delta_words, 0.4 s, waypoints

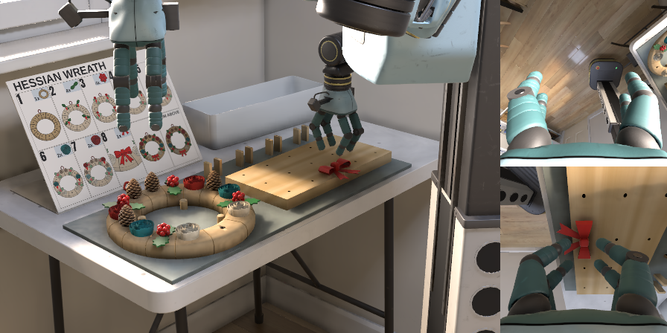R 183 655 1748, 0 100 0, -72 0 69, 34, tips 18 -25 131, 19 25 131, -19 24 131, -19 -25 131. L -136 311 985, 0 100 0, -5 0 100, 112, tips 19 66 131, 19 -66 131, -19 -66 131, -19 66 131. Base. Camera 754, 0 37 93, 100 1 0

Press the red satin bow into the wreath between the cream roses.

R down 35 close 1t500500500i500500500m500500500r500500500 L right 0 B500500500
